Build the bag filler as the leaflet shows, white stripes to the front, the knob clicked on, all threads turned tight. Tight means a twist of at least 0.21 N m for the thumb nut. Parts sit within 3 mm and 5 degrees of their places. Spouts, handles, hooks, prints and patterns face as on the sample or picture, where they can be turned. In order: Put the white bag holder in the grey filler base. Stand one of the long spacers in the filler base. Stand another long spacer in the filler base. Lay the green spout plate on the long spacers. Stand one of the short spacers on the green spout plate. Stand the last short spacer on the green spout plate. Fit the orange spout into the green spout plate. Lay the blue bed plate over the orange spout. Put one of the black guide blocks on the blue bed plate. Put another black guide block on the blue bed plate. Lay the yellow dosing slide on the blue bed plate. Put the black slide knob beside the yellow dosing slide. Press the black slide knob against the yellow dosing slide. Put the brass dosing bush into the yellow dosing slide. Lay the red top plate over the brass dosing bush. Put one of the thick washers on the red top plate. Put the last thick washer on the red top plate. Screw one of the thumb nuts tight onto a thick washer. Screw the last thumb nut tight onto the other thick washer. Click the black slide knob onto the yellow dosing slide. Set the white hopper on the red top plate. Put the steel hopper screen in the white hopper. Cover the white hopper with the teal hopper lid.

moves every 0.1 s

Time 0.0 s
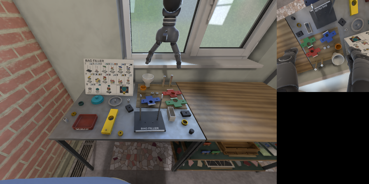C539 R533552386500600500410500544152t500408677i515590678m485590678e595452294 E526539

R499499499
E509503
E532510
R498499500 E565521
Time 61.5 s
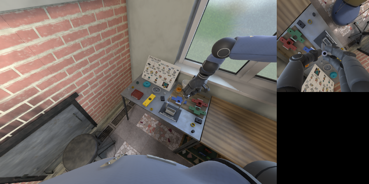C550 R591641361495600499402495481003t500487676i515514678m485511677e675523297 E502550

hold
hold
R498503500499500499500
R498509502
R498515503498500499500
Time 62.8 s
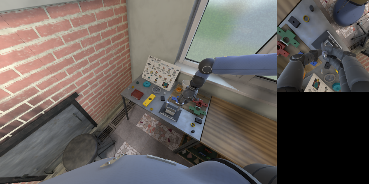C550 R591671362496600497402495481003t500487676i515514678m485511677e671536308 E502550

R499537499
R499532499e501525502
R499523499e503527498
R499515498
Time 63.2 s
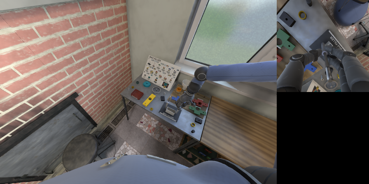C550 R591684362496600497402495481003t500487676i515514678m485511677e670544311 E502550

R499509499
R499503499
hold
hold
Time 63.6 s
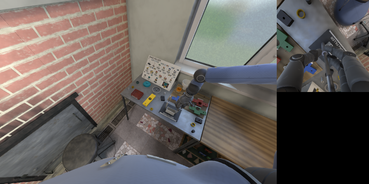C550 R591687362496600497402495481003t500487676i515514678m485511677e670546311 E502550

hold
Rt500505497i500495498m500497498
Rt500498500i500501500m500504500
Rt500493501i500504501m500508501
Rt500492501i500505500m500508501
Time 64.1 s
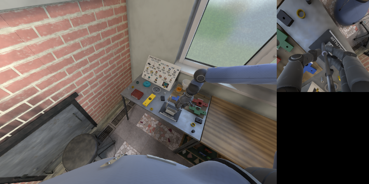C550 R591687362496600497402495481008t500485676i515516678m485514677e670546311 E502550

Rm500507501
Rt500497500m500503500
Rm500501500
Rt500501500m500499500
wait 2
R499491499t500491500i500509500m500509500
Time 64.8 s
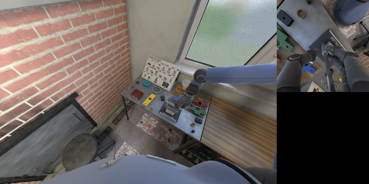C550 R591687362496600497402495481017t500480676i515519678m485519678e670546311 E502550

R499483499t500483500i500516500m500516500
R499471499m500515500
R499462498
R498455499e506480489
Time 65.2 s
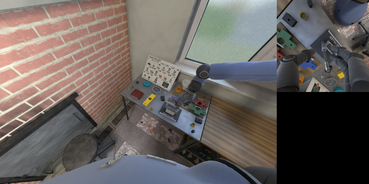C550 R591676362496600498402495481048t500464677i515534678m485534678e672542307 E502550

R498453499e506478489
R499452499499502500500e503479490
R501455500499507500500
R507463503499519499500
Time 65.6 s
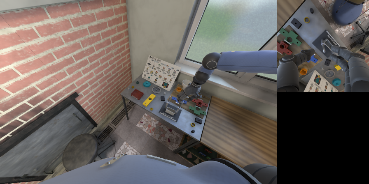C550 R591660362495600498402495483050t500463677i515535678m485535678e674534302 E502550

R515476505499530498500
R524491508499537498500e507501487
R530504510499538498500e508506487
R535515512499537499500e508509486
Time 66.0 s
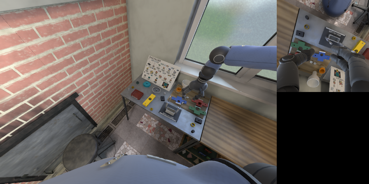C550 R601654366497600498406497534050t500463677i515535678m485535678e677534297 E502550

R538522513499537499500
R539526513500537498500
R538530513500537498500
R534534511500537498500
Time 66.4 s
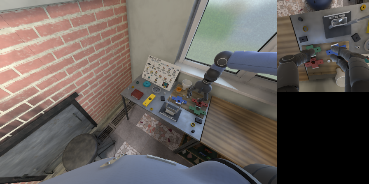C550 R617664371497600498437500578050t500463677i515535678m485535678e680539293 E502550

R530538510500538498500e503517498
R524540509501537498500e500515503
R520543507501537498500
R515546505501537499500
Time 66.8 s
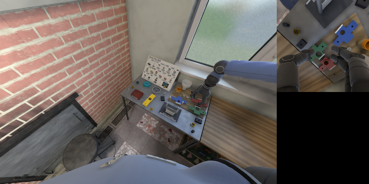C550 R629682376499600498488502599050t500463677i515535678m485535678e679547295 E502550

R511549503502537499500
R506545501502533499500e496522507
R502540500502529499500e494521510
R499530500501521499500e495517508
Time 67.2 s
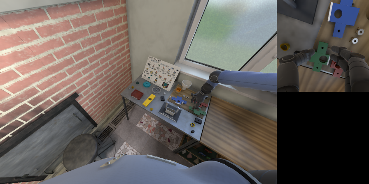C550 R633703377500600499536501593050t500463677i515535678m485535678e677557298 E502550

R498520499501514500500e497512505
R498508499e499507501
R498500499501502500500e500503500
R499498499
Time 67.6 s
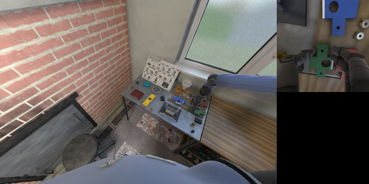C550 R633707376500600500548500588050t500463677i515535678m485535678e677559299 E502550

hold
hold
hold
hold
R500502499
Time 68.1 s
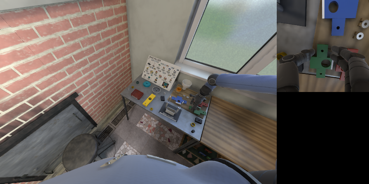C550 R633707377500600500548500588050t500463677i515535678m485535678e677558299 E502550

R501506498m500499500
R500509498t500504499i500497499m500496499
R500511498t500501500i500500501m500499500
R499510499t500506499i500496499m500496499
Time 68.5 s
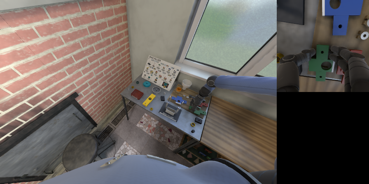C550 R633712376500600500548500588047t500465676i515535678m485533678e676560300 E502550

R499507499t500500501i500500501m500501500
hold
hold
Rt500499500m500503501
R498500500t500506500i500494500m500497501
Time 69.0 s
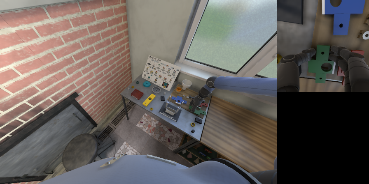C550 R634713376500600500549500587046t500465677i515534678m485532677e676561301 E502550

hold
R498500499i500494500m500497501
Rt500501500i500498500m500496501
Ri500499499m500496500
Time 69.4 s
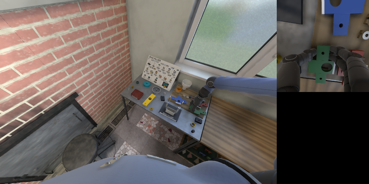C550 R634713377500600500549500587038t500470677i515530679m485530678e676561301 E502550

Rt500501499i500498499m500501500
Rt500512496i500490497m500493498
Rt500523492i500482495m500485495
Rt500530488i500476492m500478493
Rm500478493
Ri500476492
Rt500527489
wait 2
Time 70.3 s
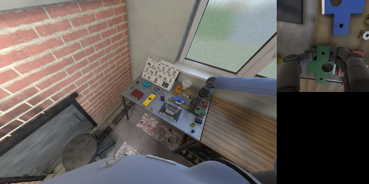C550 R633713376500600500549500587034t500473676i515529678m485529677e676562300 E502550

R498492499500499500500
R498483499500496500500
R499472500500486500500e503487496
R499464499499475500500t500522492i500480494m500482495e503482496
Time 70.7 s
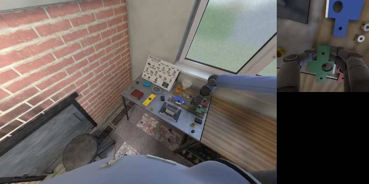C550 R633706376500600500536500593034t500473676i515529678m485529677e677559298 E502550

R499457499499468500500t500520493i500481495m500484495e504478494
R499454499500464500500t500523491i500479493m500481494e505478492
R499453499500463499500t500526490i500477493m500479493e505478491
R497453498500463499500t500527489i500476492m500478493
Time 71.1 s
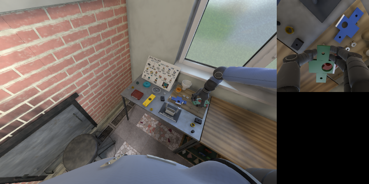C550 R633691376500600501491499600034t500473676i515529678m485529678e679550294 E502550

R494455498499463499500
R492458497499463499500
R488461496499463499500e500483498
R485462495499462500500e499483499
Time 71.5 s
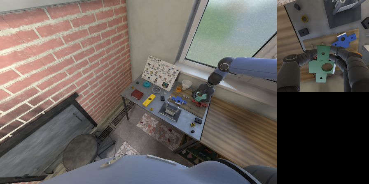C550 R630671375500600501435500576034t500473676i515529678m485529678e681542290 E502550

R481464493499462500500e499486499
R478469491499463499500e498487502
R474472490500463499500e496487505
R470475490500463500500e495488507
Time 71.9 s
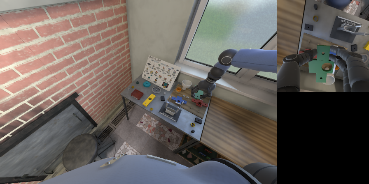C550 R620658372500600500405500530034t500473676i515529678m485529678e680535290 E502550

R465478488500462500500e494490509
R462481486500463500500e492491512
R460485485499463500500e492492514
R460488485499462500500e491491515
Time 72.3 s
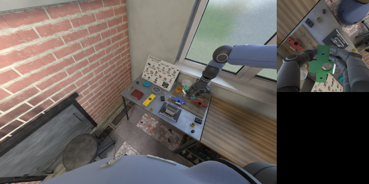C550 R605652366500600500403500476034t500473676i515529678m485529678e678531295 E502550

R463492487500462500500e491493515
R467497488500464500500e491496515
R472503489500466500500e491499515
R478509491500468500500e494503512
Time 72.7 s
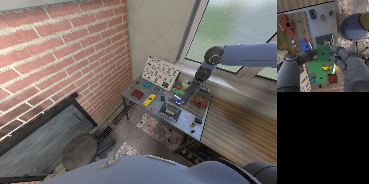C550 R592652362501600500429501430034t500473676i515529678m485529678e673527303 E502550

R487512495500475501500e498505506
R494512497500484501500
R498507498500492500500
hold
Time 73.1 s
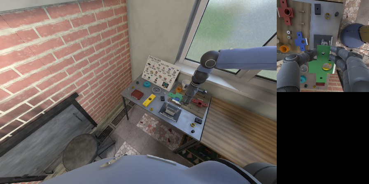C550 R590657361500600500445500417034t500473676i515529678m485529678e671529306 E502550

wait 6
Rm500477492
hold
hold
R499503500501500501500
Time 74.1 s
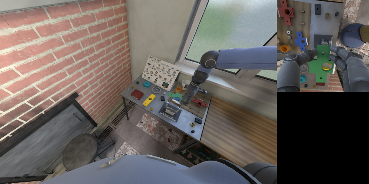C550 R590657361500600500445500417034t500473676i515529678m485529678e671529306 E502550

R498508501
R498509500501499501500
R498506500
R499504499
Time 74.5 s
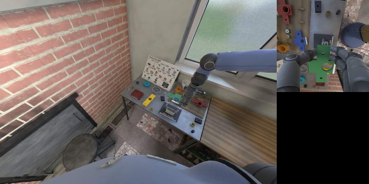C550 R590661362499600501445500416034t500473676i515529678m485529678e672531306 E502550

R498503499
R498502499
hold
hold
hold
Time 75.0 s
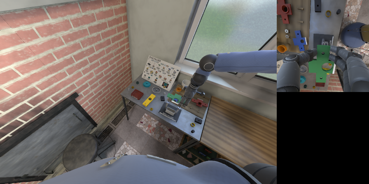C550 R590662362499600501445500416034t500473676i515529678m485528678e672532307 E502550

R499503499
R499507499
R498509499
R498509499
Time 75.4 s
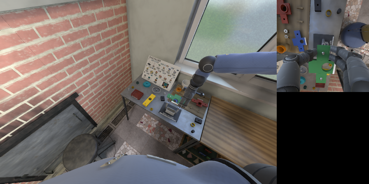C550 R590664362499600501445500416034t500473676i515529678m485528678e671534307 E502550

R498507499
R498504499
R499502499
hold
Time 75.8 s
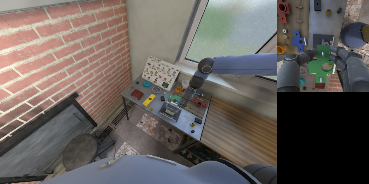C550 R590667362499600501445500416034t500472676i515529678m485528677e671535308 E502550

hold
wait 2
R498500499
R498497499
R498496500
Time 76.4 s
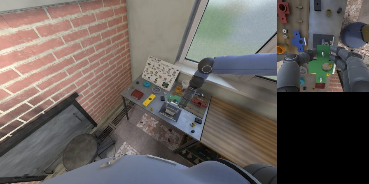C550 R590666362499600501445500416034t500472676i515529678m485528677e671535308 E502550

R498494500
R498494499
hold
hold
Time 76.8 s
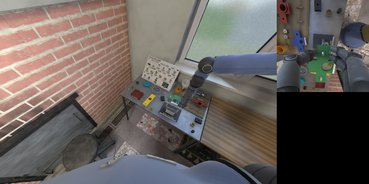C550 R589665362499600501445500416034t500472676i515529678m485528678e671534307 E502550

hold
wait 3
R498500499501500501500
R498502499e501501497
R499503499
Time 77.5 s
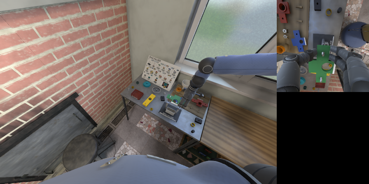C550 R589666362498600502445501416034t500472676i515529678m485528677e672534307 E502550

R498503500
hold
hold
R499502499
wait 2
R499500499
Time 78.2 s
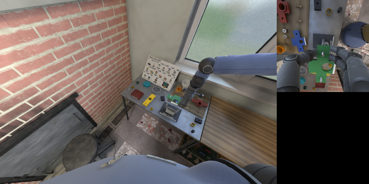C550 R590666362498600502445501416034t500473676i515529678m485528677e672534307 E502550

R499497499
R498496499
R498494499
hold
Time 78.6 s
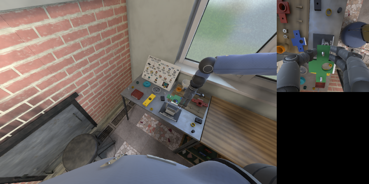C550 R590665362498600502445500416034t500472676i515529678m485528678e672533307 E502550

hold
hold
hold
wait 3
R499500499500500501500
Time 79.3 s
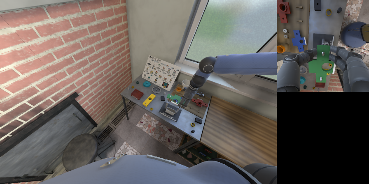C550 R589665362498600502445501416034t500472676i515529678m485528677e672533307 E502550

R499503499499500501500
R499504499499500501500
R499503499
R499502499
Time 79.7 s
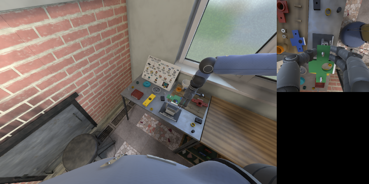C550 R590666362497600501445499416034t500472676i515528678m485528677e672534306 E502550

hold
hold
Rt500526490i500477493m500477491
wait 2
R500500499
R500498499
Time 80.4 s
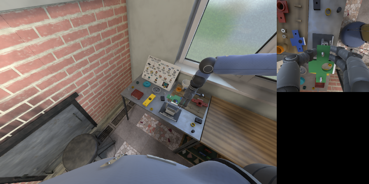C550 R590666362497600501445499416034t500472676i515528678m485528677e672534307 E502550

R499496499
R499495499
R499495499
hold
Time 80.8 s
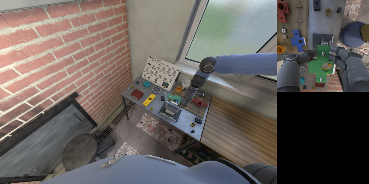C550 R590665362497600501445499416034t500472676i515528678m485528677e672534306 E502550

hold
hold
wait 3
R499500499
R500502499500500499500
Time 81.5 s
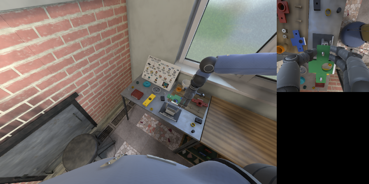C550 R590665362497600501445499416034t500472676i515528678m485528677e672534306 E502550

R500503499
R499503499
hold
R499499499
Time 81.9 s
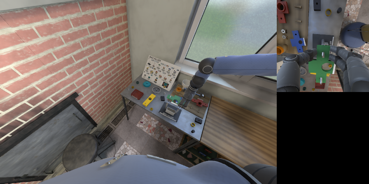C550 R590667362498600500445499416034t500472676i515528678m485528677e672535307 E502550

hold
hold
hold
R499505499
R499513499e500515501
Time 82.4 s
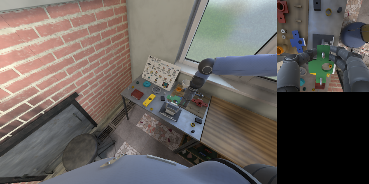C550 R590668362498600500445499416034t500472676i515528678m485528677e672535307 E502550

R499523499e501526501
R499530499e501526502
R499528499e499518504
R499523499
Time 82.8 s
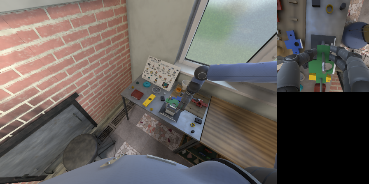C550 R590682362498600500445499416034t500472676i515528678m485528677e671546309 E502550

R498516499
R499510499
R499503499
R499499499501500500500
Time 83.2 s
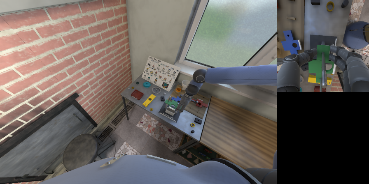C550 R590687362498600500445499416034t500472676i515528678m485528677e671548310 E502550

hold
hold
R499499499t500520493i500483495m500482494
Rt500507498i500494499m500494498
Rt500499500i500501500m500501500
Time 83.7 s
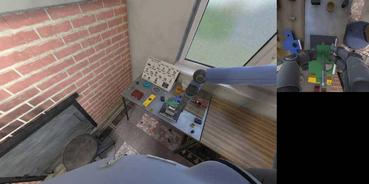C550 R590686362498600501445500416034t500472676i515528678m485528677e671548310 E502550

Rt500498500i500502500m500502500
Rt500497500i500503500m500503500
Rt500497500i500503500m500503500
Ri500503500m500503500
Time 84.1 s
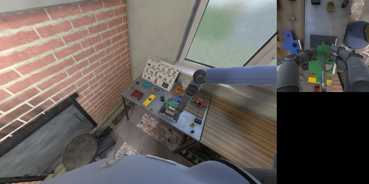C550 R590687362498600501445500416040t500469676i515531678m485531677e671548310 E502550

Rt500497500m500501500
hold
Rm500500501
Rt500499500m500501501
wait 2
R499491499
